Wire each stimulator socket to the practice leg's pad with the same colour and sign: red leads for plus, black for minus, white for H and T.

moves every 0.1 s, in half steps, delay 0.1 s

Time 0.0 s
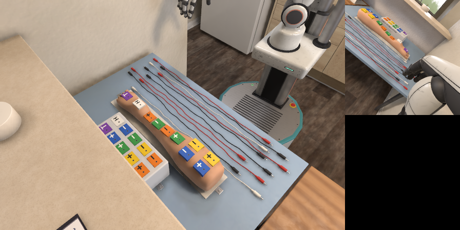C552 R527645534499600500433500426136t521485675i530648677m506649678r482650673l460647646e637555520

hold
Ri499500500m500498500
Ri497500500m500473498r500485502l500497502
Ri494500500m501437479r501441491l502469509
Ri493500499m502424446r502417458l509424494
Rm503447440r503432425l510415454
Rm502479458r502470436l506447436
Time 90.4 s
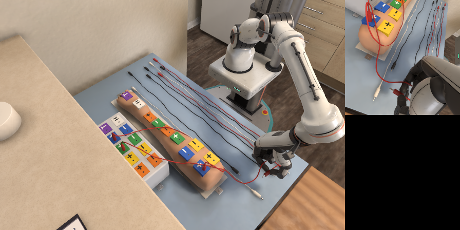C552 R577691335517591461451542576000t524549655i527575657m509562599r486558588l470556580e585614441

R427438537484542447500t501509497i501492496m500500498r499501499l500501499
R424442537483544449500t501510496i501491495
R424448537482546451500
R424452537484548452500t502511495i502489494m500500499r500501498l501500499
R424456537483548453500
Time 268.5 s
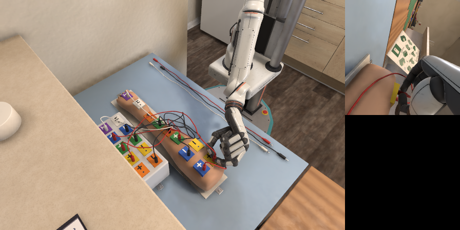C552 R528679340423525441560493420000t523553654i526578656m509564589r486561579l469560572e575589476

R499502502t502509496i502491496
R501498503t500499500i500499500
R517478514i500501500
R542452531t500499500i500502500
R558440540497500485500t500498499i500502499
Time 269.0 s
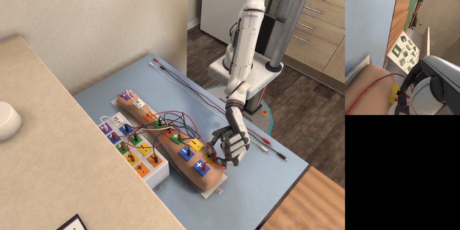C552 R529678341424526441560493420000t523552655i526579657m509564589r486561579l469560572e576588478

R562454540497500461500t500493500i499508500m500498507r500499502l500499502
R557470537497502443500t501495500m500499508r500497509l501497507
R557480534501502434500m500500508r500498506l501498505
R557488534504506431500t501499500m499500508r500498509l501498508
R555492533508510433500m499500503r500499507
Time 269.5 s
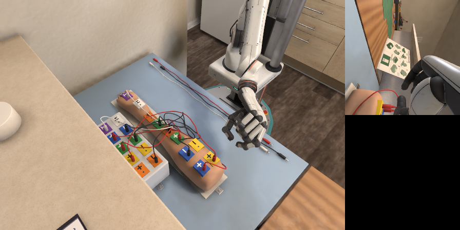C552 R546669351438551440553471420007t524546654i525587657m509563597r486559586l469557577e582582498

R552498529509512439500m500500503r500499506l501499506
R547502527510512446500m500500503
R545506526511514451500m500500503r500500502
R544508525512516454500m500500503
R546510524514518455500
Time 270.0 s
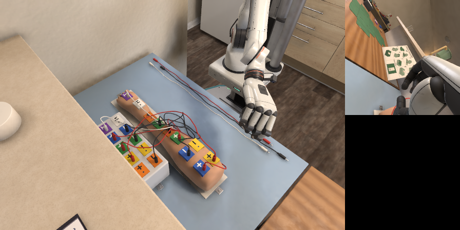C552 R562671359468581451523457413008t524546654i525588657m509562603r486557593l470556584e584582508

R545514523515520458500m500499502
R534512517510514469500
R520506509506506485500m500500501
R509502505503502495500
hold
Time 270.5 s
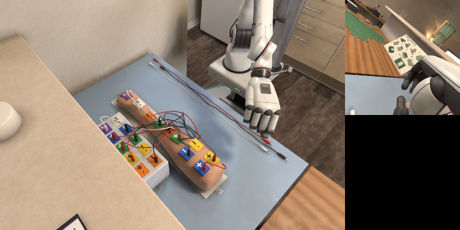C552 R572675364490592463497463407008t524546654i525588657m509561605r486558594l470556584e585582511

hold
R500498500
hold
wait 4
R496500503
hold
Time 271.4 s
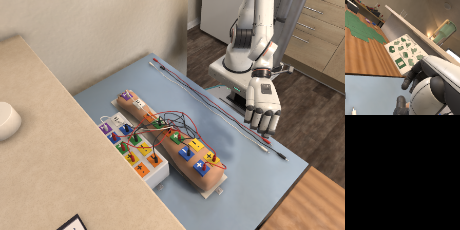C552 R573675364490593464497463407008t524546654i525588657m509562606r486558594l470556584e585582511

hold
R501496503499502497500
R506480506500508488500
R513464510500514479500
R523474515503516474500
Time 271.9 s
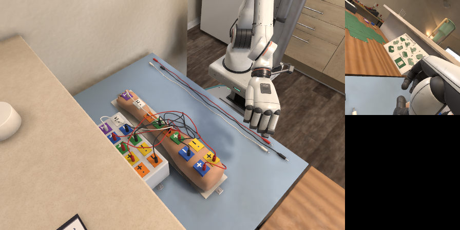C552 R573674365493593464493463407008t524546654i525588657m509562606r486558594l470556584e585582512

R534496521508518474500
R540516523512518475500
R539532520516522475500
R536548518519528474500
R528558516521532475500
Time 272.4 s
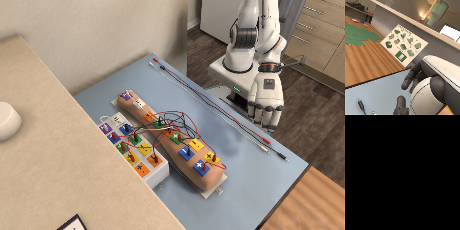C552 R583674370510595471470476408008t524546654i525588657m509562606r486558594l470556584e585582515

R523568513520538477500
R516576509519542483500
R512578507516544488500
R507576504511536492500
R503566502505526496500
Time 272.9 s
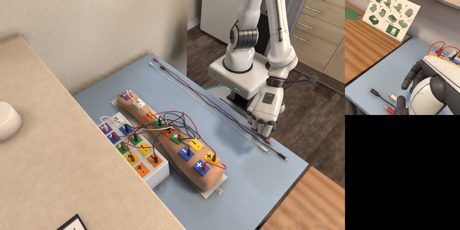C552 R590694374520596483436500423008t524546654i525588657m509562606r486558594l470556584e585582502

R501538503
R501512503500504500500
hold
hold
R499498502
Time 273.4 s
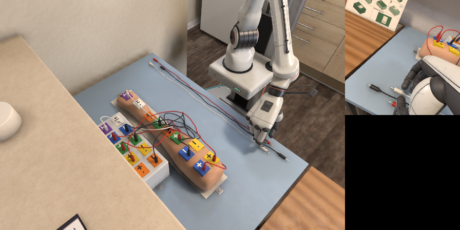C552 R590703374520596483427503431008t524546654i525588657m509562606r486558594l470556584e586583495

hold
hold
R502498501
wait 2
R497502498
R487518483
R476534468503502499500
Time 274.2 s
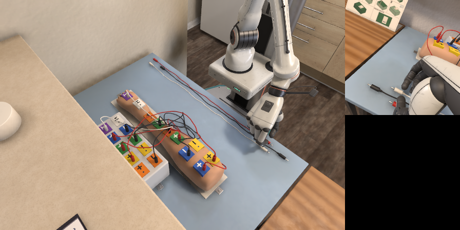C552 R590703374520596483428503431008t524546654i525588657m509562606r486558594l470556584e586583495

R480538475
R486530488
R486518492
R482510487
R479506484
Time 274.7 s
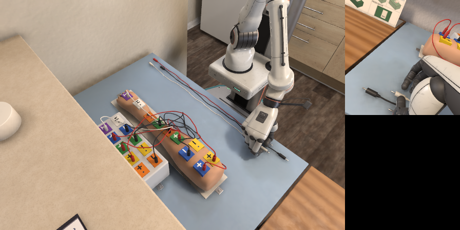C552 R586712368521597485427505432008t524546654i525588657m509562606r486558594l470556584e587585485

R479504484
R491500492
R501502503
R504504505t500500501
R503506504
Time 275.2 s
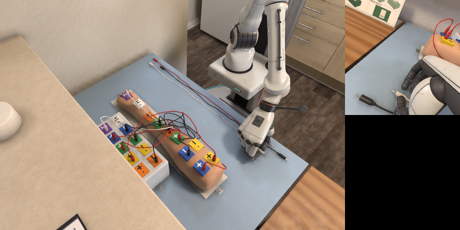C552 R583713365521597484427504432008t524546654i525588657m509562606r486558594l470556584e586586481

hold
hold
Rt500503500i500498501
Rt500505500i500496501
Ri500496500
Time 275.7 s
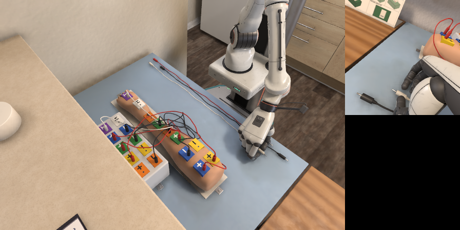C552 R583714365520597484427504432007t525546655i525587656m509562606r486558594l470556584e586586481

Rt500503500i500495500
Rt500503500i501495500
hold
Rt500499500i500499500
Rt500503498i500497498m500500497r500500497l500500498
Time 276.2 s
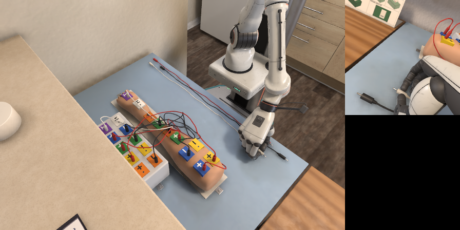C552 R583714365520597484427504432000t525551655i526581657m509562606r486558594l470556584e586586481

Rt501507496i501493496m500499495r500500496l501500496
Rt501509496i501492496r500500496
Rt501509496i501492496m500500495r500500496l501501496
Rt501509497m500500495r500500496l501501496
Rr500500496
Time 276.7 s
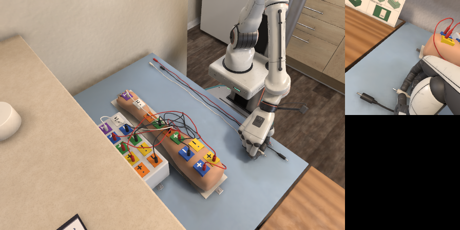C552 R583714365520597484427504432000t524553653i526579655m509561600r486557589l470556580e586586481

Ri501492497m500500496r499501496l500501497
Rm500500496r499501496l500501497
R495496504t502510495i502489495m500500496r499501496l500501497
R480470512499502497500t502516492i503484491m500501496r500501497l500501497
R460440519497510494500t502515493i503486492r500502497
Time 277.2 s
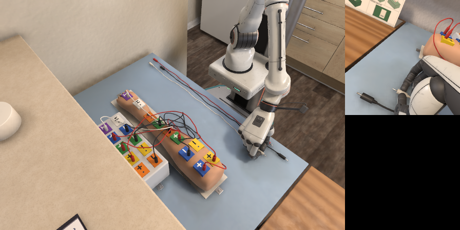C552 R583714365520597484427504432000t524553654i526579656m509561593r486558583l470558575e586586481

R449426522492528482500t503516492i503485491m500502498l500501499
R444434521489546471500t503514494i503487493m500502498r499502498l500501499
R444440519486554464500t503516492i503485491r499502499
R444442519486556464500t503517492
R442446518486556464500t503518491i503483490
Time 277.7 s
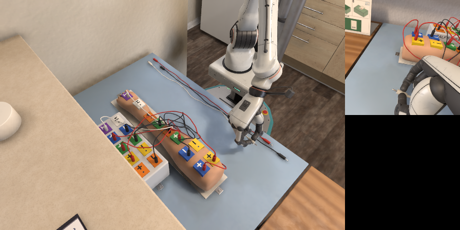C552 R570697369532589468412516456000t524553654i526578656m509564589r485561580l469560572e584583496

R440448517485556462500i503483491
R438448516485554462500
R436448516485554462500
R437452515485554462500
R437456515483552461500
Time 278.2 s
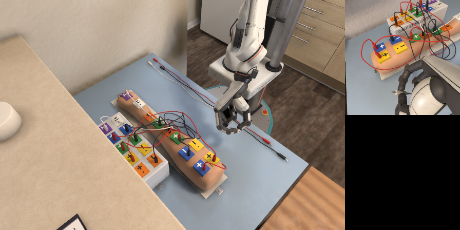C552 R554681371536569437411546500000t523554654i534577656m509564589r485561580l469560572e584582507

R435456514483552461500t506519490i496484490
R434456516483552461500
R432458515481550460500
R431460512481550460500t506519490i503484490
R430462511480550459500
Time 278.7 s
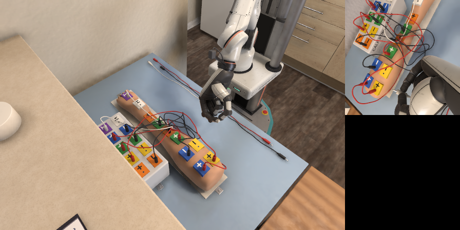C552 R535669373521545413443577527000t524553654i526578656m509564589r485561580l469560572e585582511

R429464513481548457500
R427466512479546456500
R425464511478546458500
R422468511478546458500
R421468510474546456500
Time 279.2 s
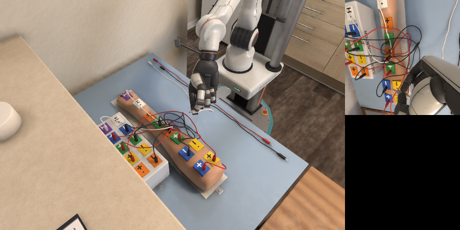C552 R514658375492525403493596525000t525553654i526578656m509564589r485561580l469560572e585582509

R421472510474544456500
R418474511473544455500
R418476511472540457500
R416478510470540456500
R413480511468540455500
